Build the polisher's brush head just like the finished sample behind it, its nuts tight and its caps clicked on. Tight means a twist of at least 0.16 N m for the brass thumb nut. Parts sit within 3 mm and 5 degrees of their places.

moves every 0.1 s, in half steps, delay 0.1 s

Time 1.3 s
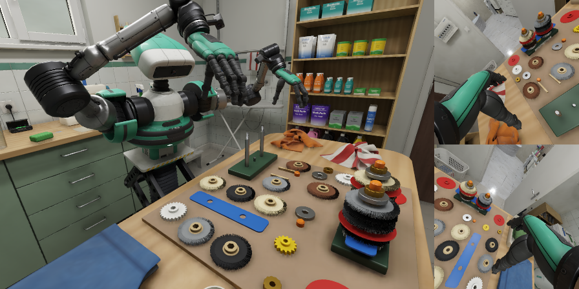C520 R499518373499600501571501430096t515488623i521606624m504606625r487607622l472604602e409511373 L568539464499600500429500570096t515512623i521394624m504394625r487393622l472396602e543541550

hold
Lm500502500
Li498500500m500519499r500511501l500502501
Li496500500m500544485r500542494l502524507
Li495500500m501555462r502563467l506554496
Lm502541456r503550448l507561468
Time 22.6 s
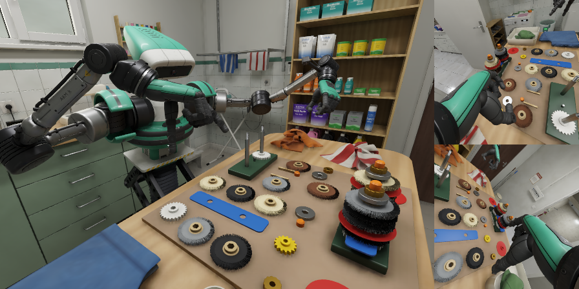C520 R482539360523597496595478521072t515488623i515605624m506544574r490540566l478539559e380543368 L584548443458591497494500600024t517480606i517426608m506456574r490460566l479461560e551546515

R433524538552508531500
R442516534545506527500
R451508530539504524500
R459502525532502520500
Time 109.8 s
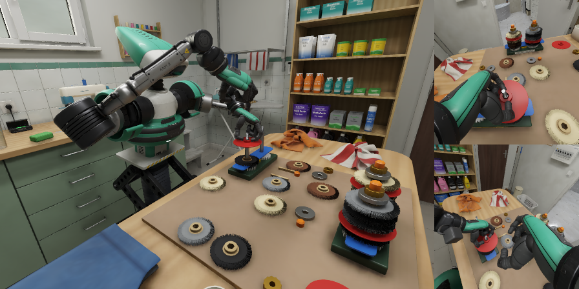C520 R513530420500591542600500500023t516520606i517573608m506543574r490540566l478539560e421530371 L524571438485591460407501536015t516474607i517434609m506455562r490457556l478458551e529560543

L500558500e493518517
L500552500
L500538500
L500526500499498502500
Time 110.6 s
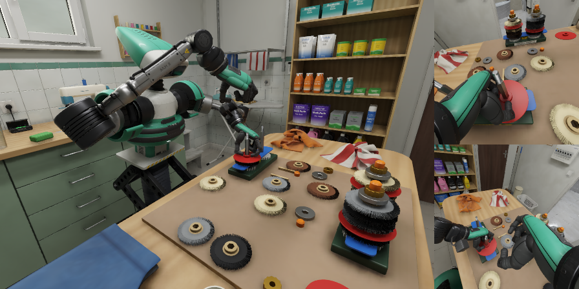C520 R513530420500591542600500500023t516520606i517573608m506543574r490540566l478539560e421530371 L524586438485590460406500535016t517475607i517433609m506455562r490457556l478458551e527566547

Lt500503500i500498500
Lt500503500i500498500
Lt499506500i499493499m500501502r500501501l500501501
L500500500t499504500i499495499m500501506r500502504
L500492500t500501499r500501504l501502505
L500478500m500500506r500501507l501501504
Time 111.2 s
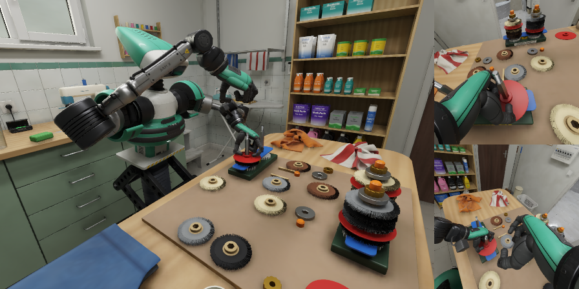C520 R513530420500591542600500500023t516520606i517573608m506543574r490540566l478539560e421530371 L524586438485590460406500535024t516481607i516426608m506456566r490459558l478459552e527566547

L500452500t501499500m500500506
L499426502r500501505l501501503
L499402502501502498500m500500503r500500502e515456476
L498390499r500500502l501501502e516446470
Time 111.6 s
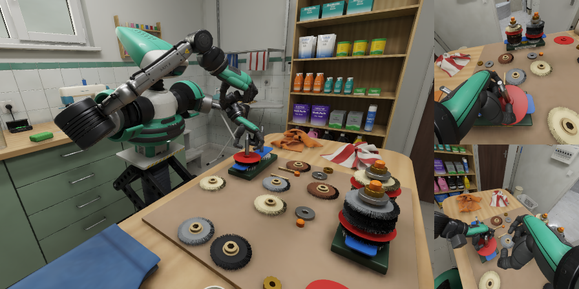C520 R513530420500591542600500500023t516520606i517573608m506543574r490540566l478539560e421530371 L524574438485590460406500535023t517480607i516426608m506456573r490460565l479461557e529560543

L498390499l500500502
L497396501
L499418502
L502444501
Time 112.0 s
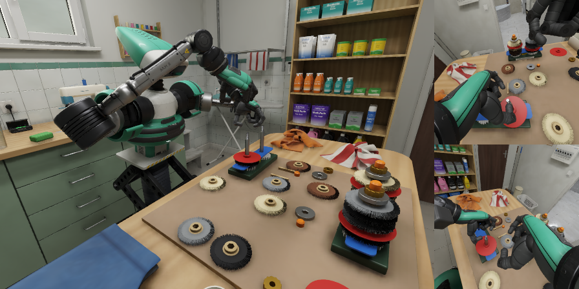C520 R513530420500591542600500500023t516520606i517573608m506543574r490540566l478539560e421530371 L524551438485591460407501536023t517480607i516426608m506456574r490460566l479461559e532550537

L500470500
hold
L500498500
hold
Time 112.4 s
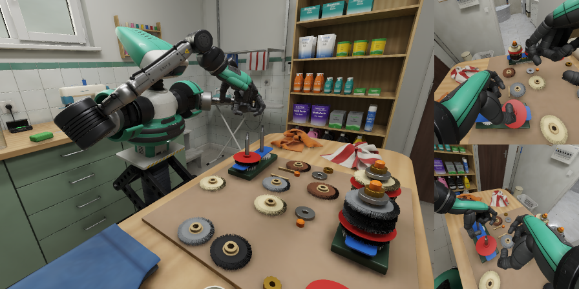C520 R513530420500591542600500500023t516520606i517573608m506543574r490540566l478539560e421530371 L524546438485591460407500536023t517480607i516426608m506456574r490460566l479461559e532548535

hold
B502501503
B507503510
B511505514
B509504511
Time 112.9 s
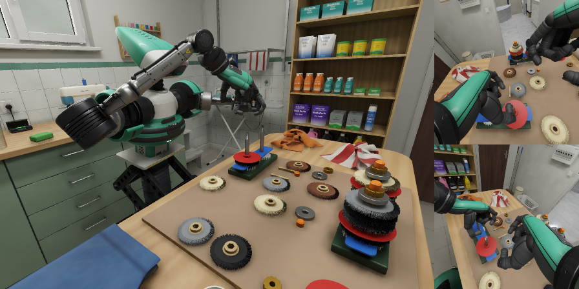C520 R515530422500591542600499502023t516520606i517573608m506543574r490540566l478539560e426530371 L526546440486591460406501534023t517480607i516426608m506456574r490460566l479461559e533548537

hold
L493498501500500500500
L487494499
hold
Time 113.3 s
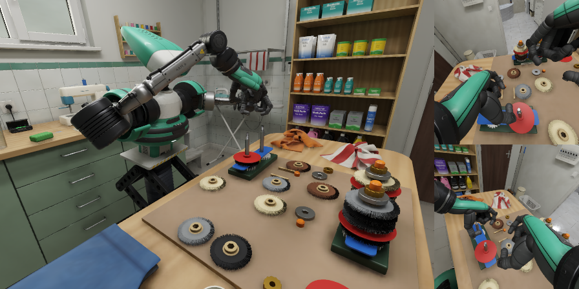C520 R519530423499591542600500503023t516520606i517573608m506543574r490540566l478539560e429530371 L530546441486591460406500533023t517480607i516426608m506456574r490460566l479461559e534548538

hold
L506502501
hold
hold
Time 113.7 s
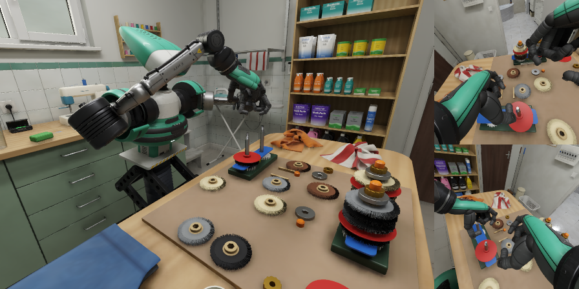C520 R519530423499591542600500503023t516520606i517573608m506543574r490540566l478539560e429530371 L530546441486591460406500533023t517480607i516426608m506456574r490460566l479461559e534548538

hold
hold
L511508501500502500500
L523516504500506500500
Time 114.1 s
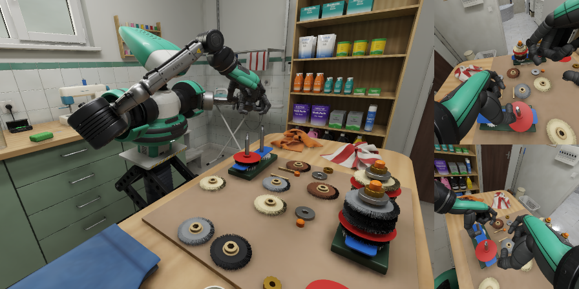C520 R519530423499591542600500503023t516520606i517573608m506543574r490540566l478539560e428530371 L530546441486591460406500533023t517480607i516426608m506456574r490460566l479461559e534548539

L541530509500514500500
L556542510500520500500
L571554512500522500500
L581562515500524500500
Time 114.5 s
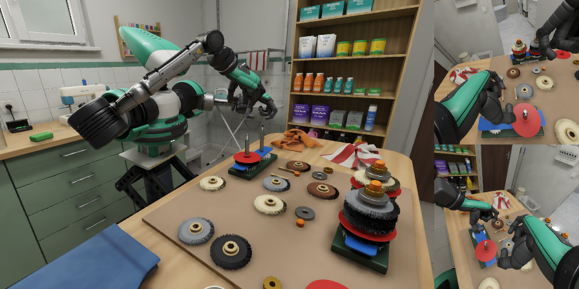C520 R519530423499591542600500503023t516520606i517573608m506543574r490540566l478539560e428530371 L539553442482591462410500543023t517480607i516426608m506456574r490460566l479461559e533554547

L585564515500526500500
L585562515498528499500
L585562512498528499500
L584564514498526499500
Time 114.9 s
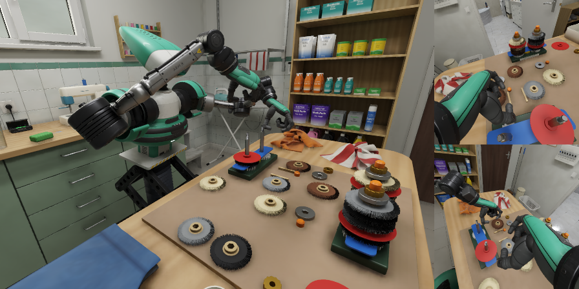C520 R519530423499591542600500503023t516520606i517573608m506543574r490540566l478539560e428530371 L557567446475591467420500560023t517480607i516426608m506456574r490460566l479461559e530560553

L585564512500526500500
L584562514500526500500
L577556510498524499500
L566550509498520499500
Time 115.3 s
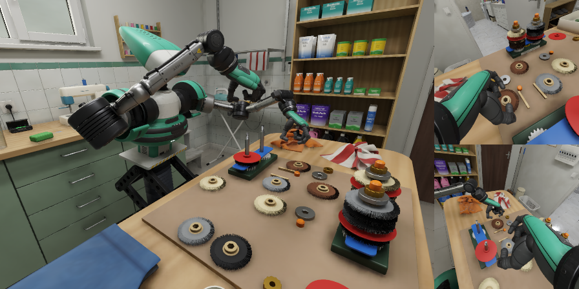C520 R519530423499591542600500503023t516520606i517573608m506543574r490540566l478539560e428530371 L574581449468591472433499575023t517480607i516426608m506456574r490460566l479461559e530563548

L548536508498514499500
L529522505501510498500
L512508502
hold
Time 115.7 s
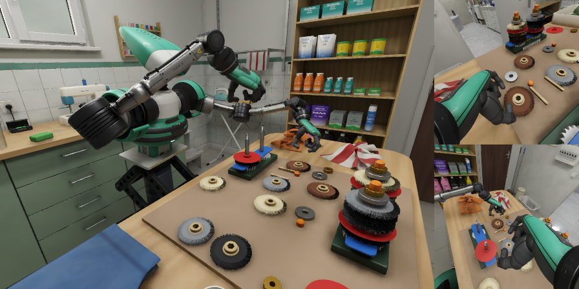C520 R519530423499591542600500503023t516520606i517573608m506543574r490540566l478539560e428530371 L583588451465591476441499581023t517480607i516426608m506456574r490460566l479461559e531564543

hold
L500500500
hold
hold
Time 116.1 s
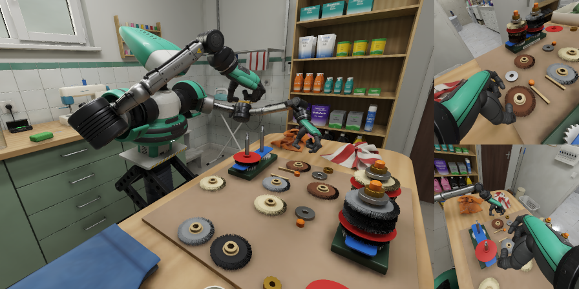C520 R519530423499591542600500503023t516520606i517573608m506543574r490540566l478539560e428530371 L583588451466591476441500581023t517480607i516426608m506456574r490460566l479461559e531564543

L495504497
L489512491
L479526484
L471536477498500499500e494516506
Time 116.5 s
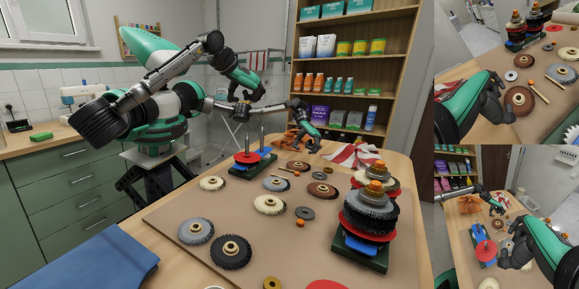C520 R519530423499591542600500503023t516520606i517573608m506543574r490540566l478539560e428530371 L582590449466591476441499581023t517480607i516426608m506456574r490460566l479461559e530565543

L473540478e493516508
L481538485
L489532491
L493524496500498500500t500497500i500503500
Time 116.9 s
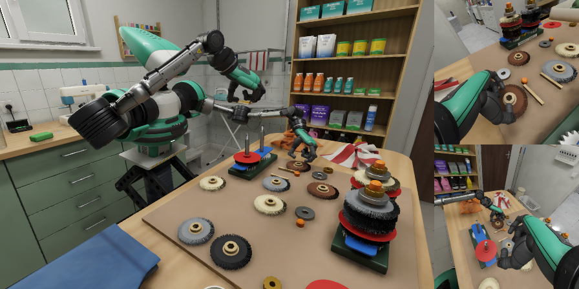C520 R519530423499591542600500503023t516520606i517573608m506543574r490540566l478539560e429530371 L577598446466591475441500581023t517480607i516426608m506456574r490460566l479461559e529569544

L498512499t501495500i501505500
L499504502500500500500t500495500
Li501505500
Li500505500
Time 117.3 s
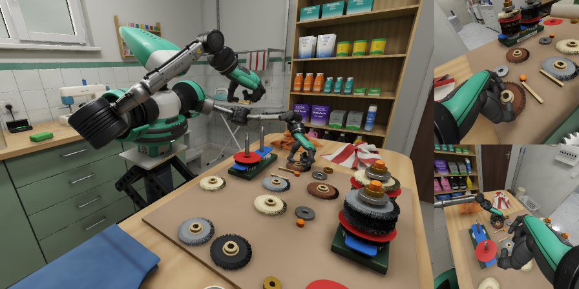C520 R519530423499591542600500503023t516520606i517573608m506543574r490540566l478539560e429530371 L577601445466591475441500581016t517475607i517431608m506456574r490460566l479461559e529569544

Lt500499500i499500500
Lt500501499i500502499r500500499
L500500500t500498498i501504498m500500498r500500497l500499498
Lt500494498i501508497m500500497l501500497
Lm500500497r500500497l501499497
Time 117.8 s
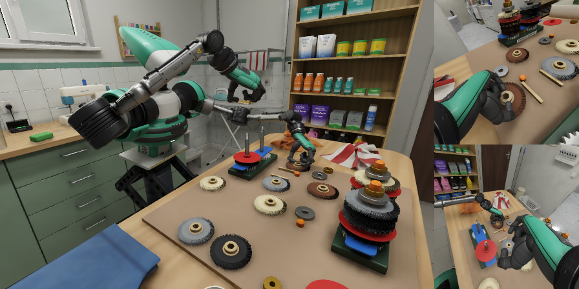C520 R519530423499591542600500503023t516520606i517573608m506543574r490540566l478539560e429530371 L577601445466591475441500581015t517475606i517434607m506456573r490460565l478461558e529569544

Lt501492498i501508497m500500497r500500497l501499498
L500492500m500500497r500500497l501499498
L500482500m500500497r500500497l500500498
L497466501m500500497r500500497l500500498
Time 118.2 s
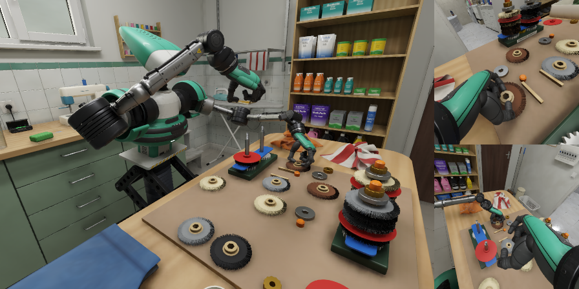C520 R519530423499591542600500503023t516520606i517573608m506543574r490540566l478539560e429530371 L577600445466591475441500581014t517474607i517434608m506456569r490460561l479460555e529569544

L494448503
L484434507500502500500m500500497r500499497l500499498
L474426511500506500500
L464420515500508500500
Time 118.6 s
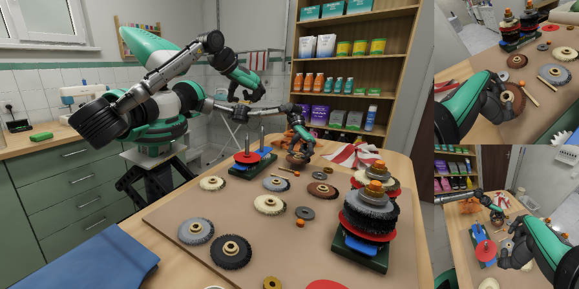C520 R519530423499591542600500503023t516520606i517573608m506543574r490540566l478539560e429530371 L575589446466591475441500581014t517474607i517434608m506456565r490459558l478459552e530565546

L455412519500508500500m500499498r500499499l500499499
L452408521502508501500e506466522
L452406521502508501500
L453410520502508501500r500499499
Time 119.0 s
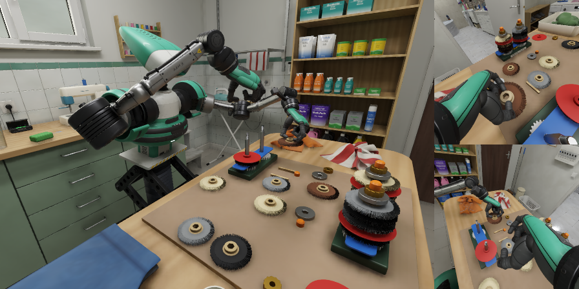C520 R519530423499591542600500503023t516520606i517573608m506543574r490540566l478539560e429530371 L566570450465591477446500584015t517474607i517434608m506455563r490458557l478458551e531559550

L456418517499508502500
L467434514499506502500
L478454511
L488474505502502501500
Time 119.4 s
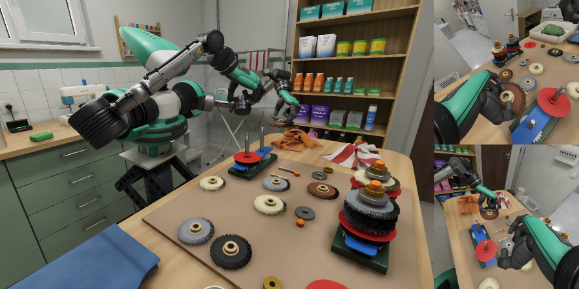C520 R519530423499591542600500503023t516520606i517573608m506543574r490540566l478539560e429530371 L558554453464591478449501586015t517474607i517434608m506455563r490457556l478458551e532554551

L495490502
hold
hold
hold
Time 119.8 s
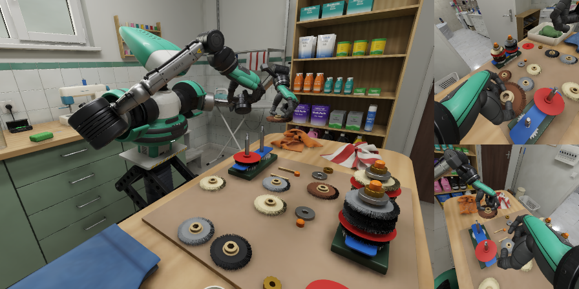C520 R519530423499591542600500503023t516520606i517573608m506543574r490540566l478539560e429530371 L557552454463591479450500587015t517474607i517434608m506455563r490457556l478458551e532553550

L493500505500502500500
L484504509
L467508518500502500500
L454512525500504500500
L450512529
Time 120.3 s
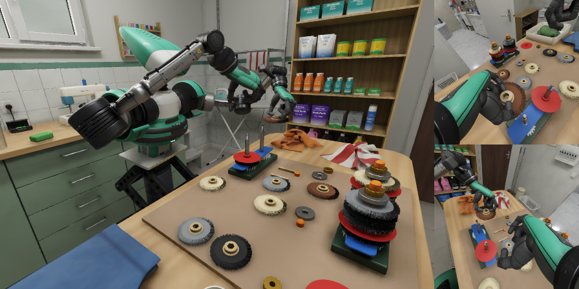C520 R519530423499591542600500503023t516520606i517573608m506543574r490540566l478539560e429530371 L552554456463591479451500587015t517474607i517434608m506455563r490457556l478458551e531555556

L452514528500504500500
L466518520
L481522510e489504524
L493526505501502503500e493504517
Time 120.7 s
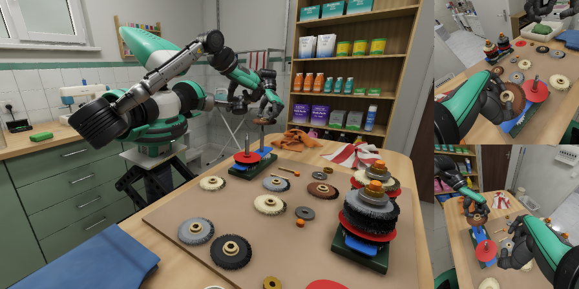C520 R519530423499591542600500503023t516520606i517573608m506543574r490540566l478539560e428530371 L543557461463591480453501588015t517474607i517434608m506455563r490457556l478458551e528557563

L497528501
L500530500
L500526500
L500528500
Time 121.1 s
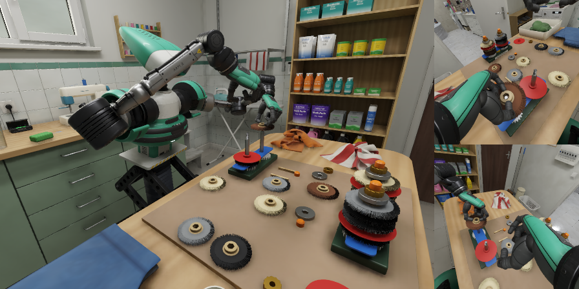C520 R519530423499591542600500503023t516520606i517573608m506543574r490540566l478539560e429530371 L543563461462590480454500589015t517474607i517434608m506455563r490457556l478458551e527559565

L500528500
L500530500t499492496
L500532500
L500546500
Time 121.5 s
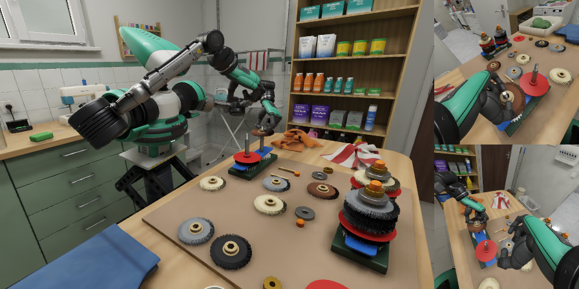C520 R519530423499591542600500503023t516520606i517573608m506543574r490540566l478539560e429530371 L543569462462590480454500589014t517474607i517434608m506455563r490457556l478458551e525561566

L498556499
L499560497
L501556498
L501546498
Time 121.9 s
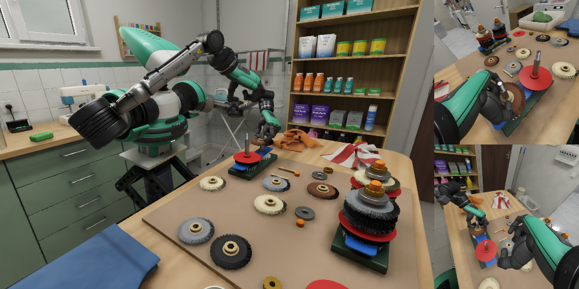C520 R519530423499591542600500503023t516520606i517573608m506543574r490540566l478539560e429530371 L543581462462590480454500589014t517474607i517434608m506455563r490457556l478458551e523565569

L499534497
L499522497
L499518497498498499500t500494498i501507498
Lt500498499i500502499
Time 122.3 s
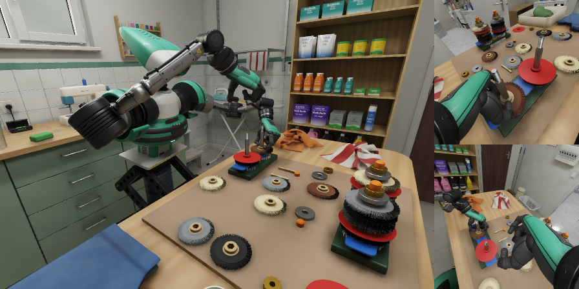C520 R519530423499591542600500503023t516520606i517573608m506543574r490540566l478539560e429530371 L543588462462590480454500589014t517474607i517434608m506455563r490457556l478458551e522567570

L501502498500500500500t500501500i500499500
Lt500502500
Lt500502500i500498500
Lt500503500i500497500
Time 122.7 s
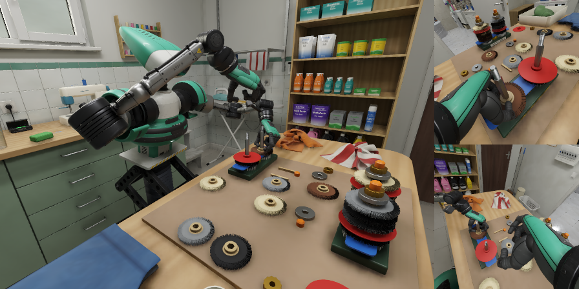C520 R519530423499591542600500503023t516520606i517573608m506543574r490540566l478539560e429530371 L543589462462590480453500588016t517475607i517433608m506455563r490457556l478458551e522567570

Lt499505500i499494500m500500502r500501501l500501501
Lt499505500m500501505r500503503l500500503
Lt500502500m500502507r500502506l501502505
R500500500 Lm500501507l500501503
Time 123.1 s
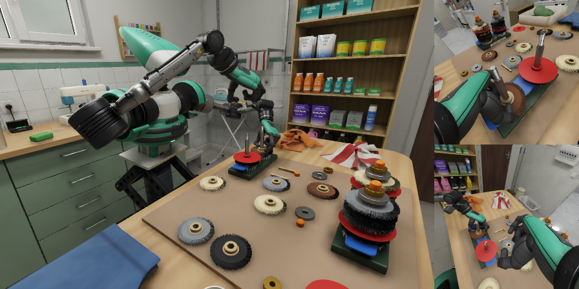C520 R519530423499591542600500503023t516520606i517573608m506543574r490540566l478539560e429530371 L543589461462590480453500588024t516480607i516427608m506455565r490459557l478459552e522567570

R506508497500504500500 L500490500t500499500m500500506r500500503l501502503
R518518492500508500500 L499476502r500500502l501501503
R535536483500514500500 L499454502m500500502r500500502l501501503
R550552475500520500500 L499432502r500500502
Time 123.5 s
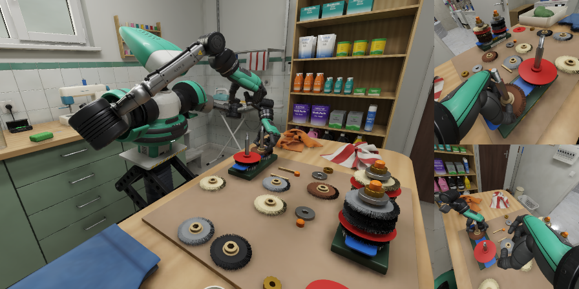C520 R521533421500591542600500499023t516520606i517573608m506543574r490540566l478539560e429532371 L543585462462590480453500588024t516480607i516426608m506456573r490460563l479461558e522565569

R563566469500526500500 L498414499r500500502l500500502e519470483
R569572465500530500500 L503404499r500500502e522466478
R572574464501530498500 L518406501500502500500e521468470
R574576465499530497500 L539416503
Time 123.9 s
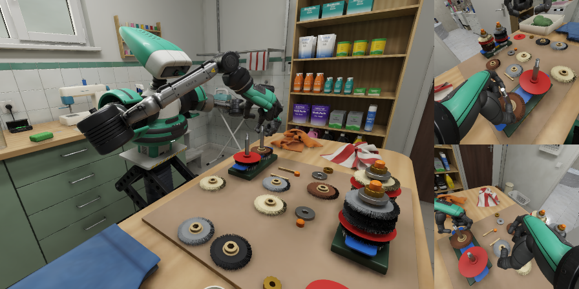C520 R535547415507591541598501481023t516520606i517573608m506543574r490540566l478539560e434536372 L543567461463590480453500588023t516480607i516426608m506457574r490460566l479461560e527559565

R574576465498532499500 L565438506
R574578465498532499500 L587462507
R575576464501532498500 L600474509
R575574464499532497500e543516521 L601474508
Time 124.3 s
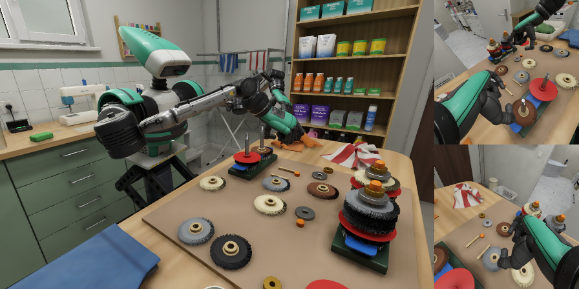C520 R551563408516591539592500460023t516520606i517573608m506543574r490540566l478539560e442540375 L558556463462590480454500589023t516480607i516426608m506457574r490460566l479461560e531555556

R572576464498532499500e549514527 L599474507
R572572464498532499500e552518533 L599474507
R569568467499530497500e552522538 L594476508
R561562472499526497500e551520540 L581480506499498497500
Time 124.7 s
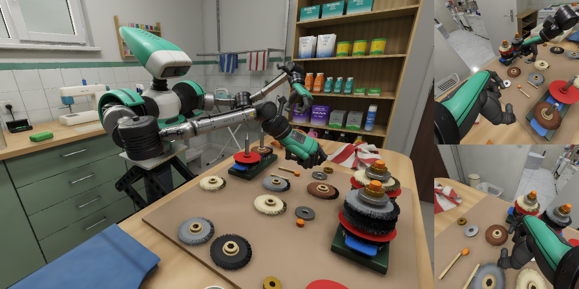C520 R565577401523591535582501443023t516520606i517573608m506543574r490540566l478539560e450543380 L577551464461590480454500589023t516480607i516426608m506457574r490460566l479461560e533549547

R546546480499520497500 L559484505
R528532486498514499500 L537490504
R514514492498508499500 L517494502
hold
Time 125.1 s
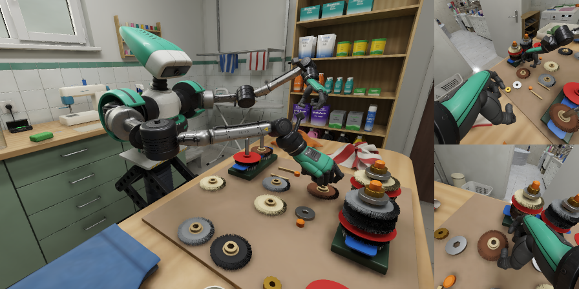C520 R576588396529591531573500431023t516520606i517573608m506543574r490540566l478539560e459547388 L590548466462590480454500589023t516480607i516426608m506457574r490460566l479461560e534540536

L500500500
hold
hold
hold
hold
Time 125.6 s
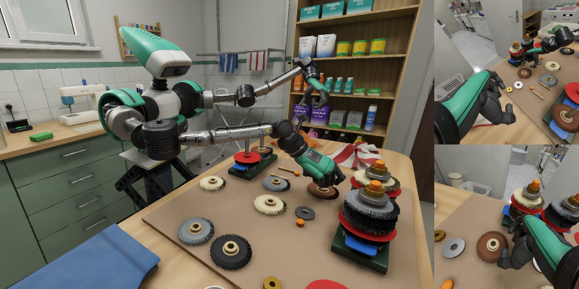C520 R576588396529591530572500431023t516520606i517573608m506543574r490540566l478539560e459547388 L590548466463591480454500589023t516480607i516426608m506457574r490460566l479461560e534540536

hold
L500502500
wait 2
L497498501
R501500503
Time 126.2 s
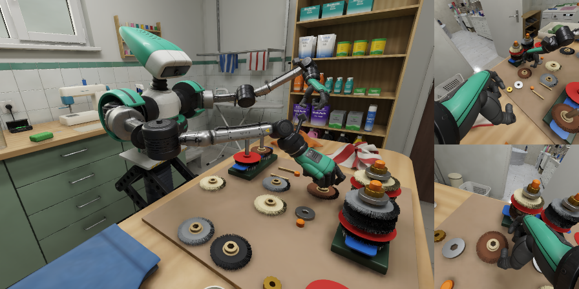C520 R576588396529591530572500431023t516520606i517573608m506543574r490540566l478539560e459546388 L591548465463591480454500589023t516480607i516426608m506457574r490460566l479461560e534540537

R505506507
R510514515
R518526526
R520534529
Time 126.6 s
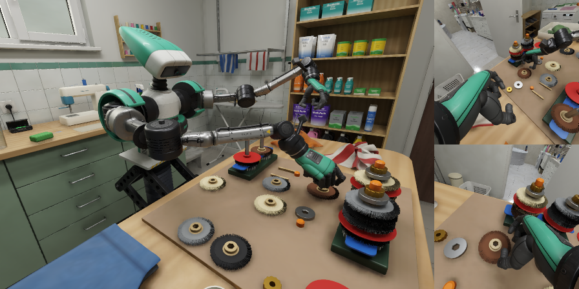C520 R578591399529591530572500431023t516520606i517573608m506543574r490540566l478539560e461548390 L590548466463591480454500589023t516480607i516426608m506457574r490460566l479461560e534541537

R517538523
R510534515
R507528508
R503518504t501504501i501495500
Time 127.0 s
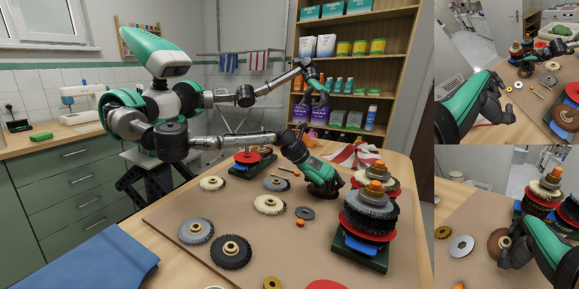C520 R581598402529591530572500431023t516520606i517573608m506543574r490540566l478539560e464551394 L590548466463591480454500589023t516480607i516426608m506457574r490460566l479461560e534541537

hold
Rt501504500i501495500
Rt500503500i500495500
Ri500495500
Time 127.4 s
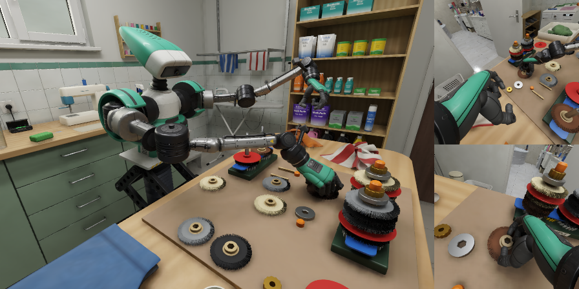C520 R581599403529591530572500431016t517525607i518567608m506543574r490540566l478539560e464552394 L590548466463591480454500589023t516480607i516426608m506457574r490460566l479461560e534541537

Rt500502500i500500499
Rt500500499i500498499
Rt500503498i501495497m500500498r500500498l500500498
Rt500505498i501492497m500500497r500500497l501500497
R500494500t500506498m500500497
R500484500t501507498i502491497m500500497r500500497l501501497
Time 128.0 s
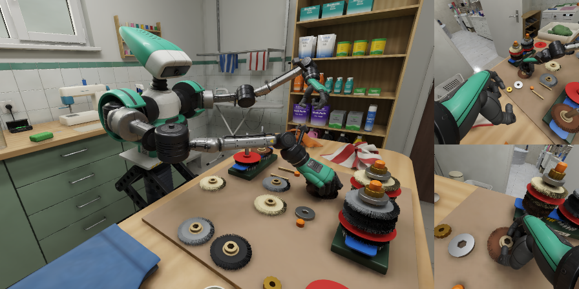C520 R581599403529591530572500431014t517525607i517566608m506543572r490540564l479539557e464552394 L590548466463591480454500589023t516480607i516426608m506457574r490460566l479461560e534541537

R498468504i501492497m500500497r500500497
R493450508t500504498i501494498m500500497l501501498
R486440522500498500500t499503498i500495498m500500497r500500497l500500498e490470485
R473440540500496500500m500500497l500500498e484468480
